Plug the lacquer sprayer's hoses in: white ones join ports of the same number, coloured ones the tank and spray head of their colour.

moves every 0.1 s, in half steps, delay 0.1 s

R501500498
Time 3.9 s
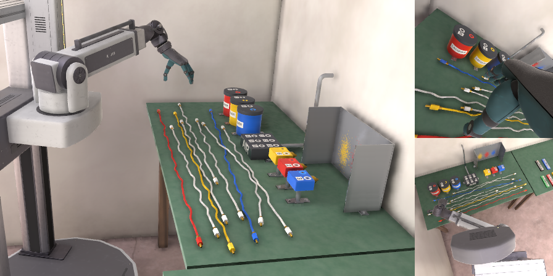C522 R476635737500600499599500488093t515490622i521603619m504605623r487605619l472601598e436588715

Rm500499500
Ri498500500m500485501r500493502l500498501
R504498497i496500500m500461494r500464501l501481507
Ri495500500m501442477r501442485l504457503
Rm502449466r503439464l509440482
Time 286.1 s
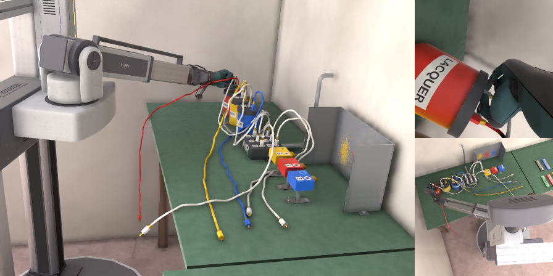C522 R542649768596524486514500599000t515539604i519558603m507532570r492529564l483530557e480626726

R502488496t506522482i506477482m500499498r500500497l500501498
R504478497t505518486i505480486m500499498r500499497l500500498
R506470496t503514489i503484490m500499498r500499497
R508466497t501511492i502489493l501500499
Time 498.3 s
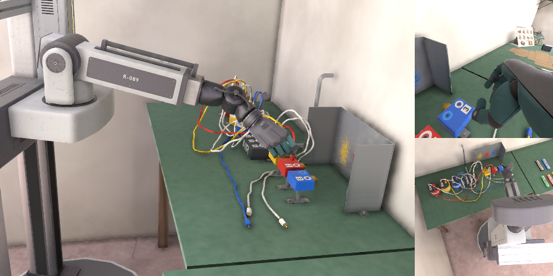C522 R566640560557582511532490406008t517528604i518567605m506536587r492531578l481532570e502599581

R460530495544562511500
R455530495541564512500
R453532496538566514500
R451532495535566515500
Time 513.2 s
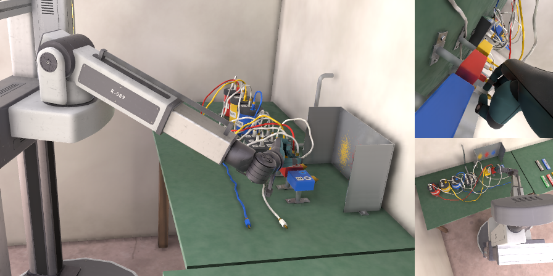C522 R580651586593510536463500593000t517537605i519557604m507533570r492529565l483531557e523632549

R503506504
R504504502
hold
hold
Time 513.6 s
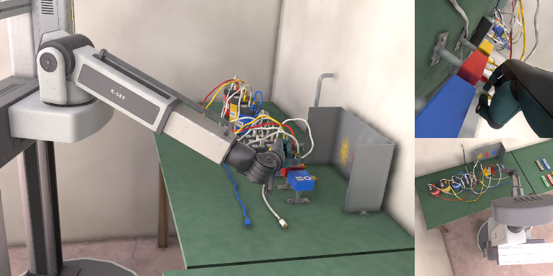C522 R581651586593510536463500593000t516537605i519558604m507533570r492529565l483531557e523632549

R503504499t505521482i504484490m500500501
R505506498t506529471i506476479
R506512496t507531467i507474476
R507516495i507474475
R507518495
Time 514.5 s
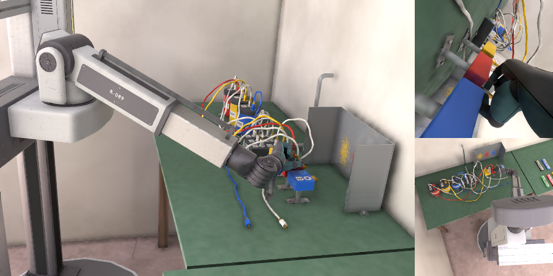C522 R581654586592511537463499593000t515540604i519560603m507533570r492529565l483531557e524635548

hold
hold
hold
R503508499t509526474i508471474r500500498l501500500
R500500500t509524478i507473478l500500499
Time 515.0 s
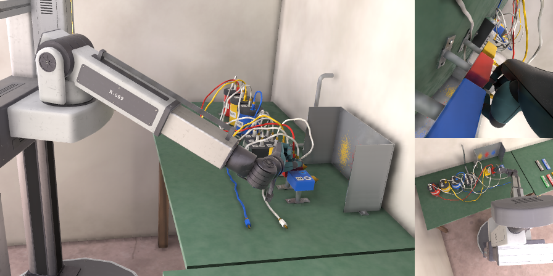C522 R581654586592511537463499593000t513541604i519561603m507533570r492529565l483531557e524635548

R502492501t507520482i505476482m500499498r500499497l500500498
R502482501t506517486i505480487l500500498
R505476503t504513490i503484491m500499498r500499497l501500498
R507474504t501509493i502490495
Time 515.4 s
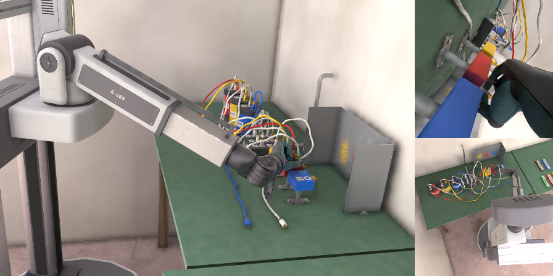C522 R581653586592511536463500593000t518539605i519558603m507532568r492528562l482531555e523633549

R505478503t499506495i501493497r499500499l501500500
R505486503t498505496i500494498m500501501r499501500l501500501
Rt499504497i499496498r499501501l501500502
Ri500497499m500501502r500501502l501500503
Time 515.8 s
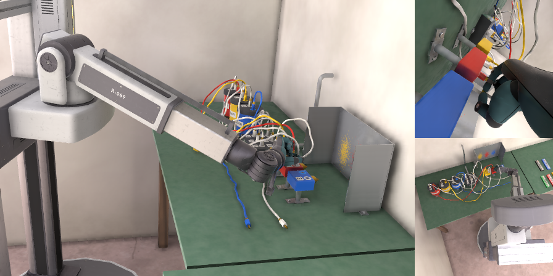C522 R581650587593510536463500593000t519538603i520556602m507532568r492528562l483531554e524631549

Rm500501504r500501502l501500505
Rm500501507r499501505l501500507
Rm500501509r499501506l500501508
R504502500m500501508r499501506l500501507
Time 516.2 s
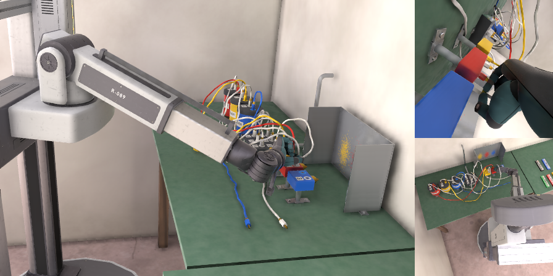C522 R581650587593510536463500593000t519538603i519556602m507533575r492529569l483531561e524631549

R504506500l500501505
R505508498m500501503r500500502
R507510499m500501502l501500502
R508512497
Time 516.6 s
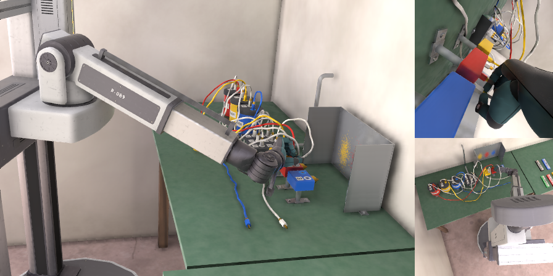C522 R581650587593510537463500593000t517539603i519556602m507534581r492530573l482531565e524632549

R508514497
hold
hold
hold
hold
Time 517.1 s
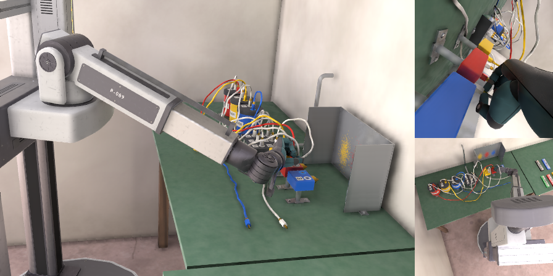C522 R581651587592511537463499593000t517539603i519557602m507534581r492530574l483531565e524632549

R505508498t500502500i500498500l500500501
R504502497t500499500i500499500r500500499l500500499
R504500497i500501500r501500500l501500500
R500500496501500498500r500500501l501500500
R475498487t500499500i500501500r499500500l500500501
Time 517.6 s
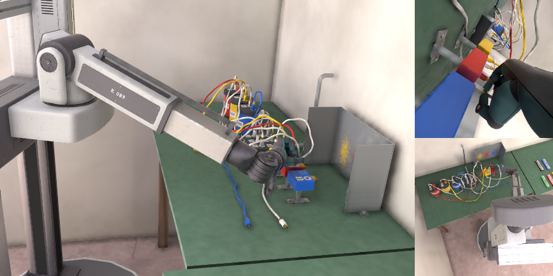C522 R581650586592511537463500593000t517538603i519558602m507534581r492530574l483531565e524632549

R446490477t500498500i500501500r499500500
R426474469t500494502i499505501m500500502r500500501l500501502
R421456467498498499500t500492501i498508502m500501503r500501502l500501502
R437432475492496498500r500501503l500501503
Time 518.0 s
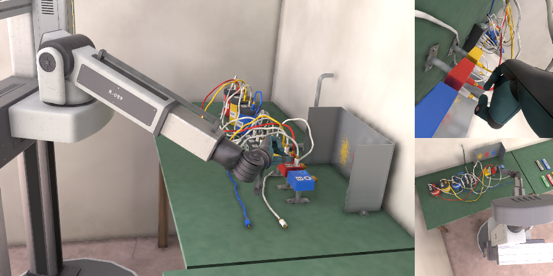C522 R567645580592510537463500593001t517533604i518562603m507535583r492530575l482531567e510627545

R455412482483492498500i499504502m499501503
R466418487463480497500t501498500m499501503l500501502
R468438488445472499500l500501502
R465454489436468502500
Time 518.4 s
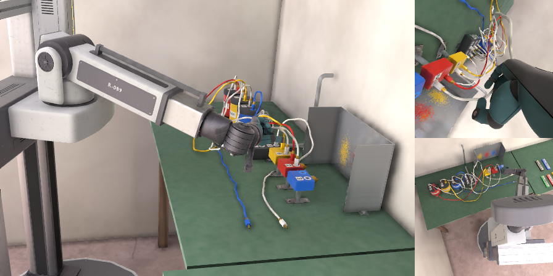C522 R558629578587519545452525584007t518529604i518566605m506536586r491531578l482532569e505603543

R462466490436468503500
R460474491436470508500l500500501
R461478494436470512500
R460480495434470516500l500500501
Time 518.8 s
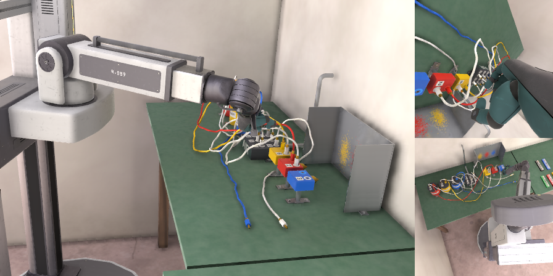C522 R548623576575546548434555551008t518528604i518566605m506536587r491531578l482532570e506582549

R460482495436472517500
R458486499435474519500
R455488500434474520500
R453490501434476525500
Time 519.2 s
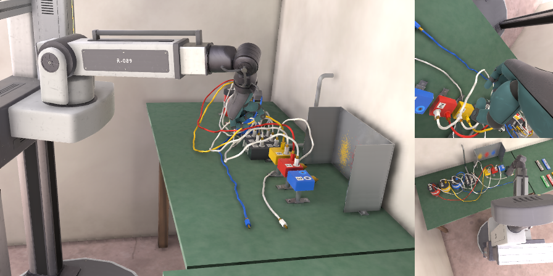C522 R537621575558575531420560507008t518528604i518566605m506536587r491531578l482532570e506568565

R454492502436478526500
R469494509438478525500
R485494512444480521500
R497498510464488513500
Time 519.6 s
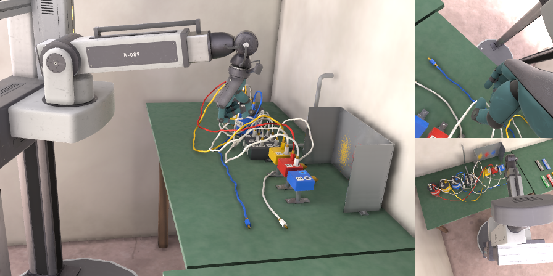C522 R529620575541591499413538468008t518528604i518566605m506536587r491531578l482532570e507566586

hold
hold
hold
hold
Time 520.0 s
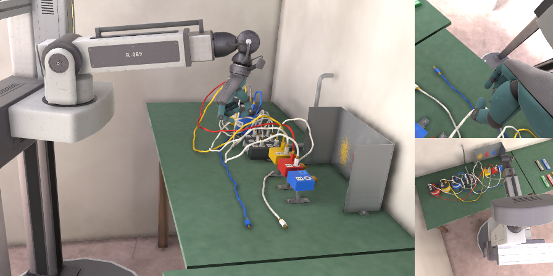C522 R529620575540592497413536466008t518528604i518566605m506536587r491531578l482532570e508567589

hold
hold
R501502498
hold
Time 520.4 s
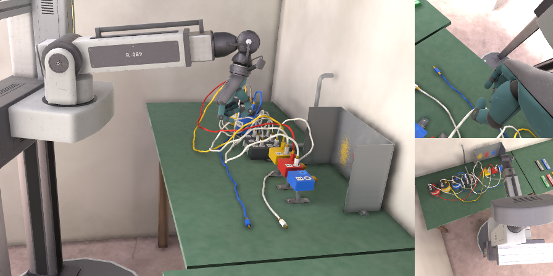C522 R529620575540592497413536466008t518528604i518566605m506536587r491531578l482532570e508567589

R501502498
hold
hold
hold
B502496500
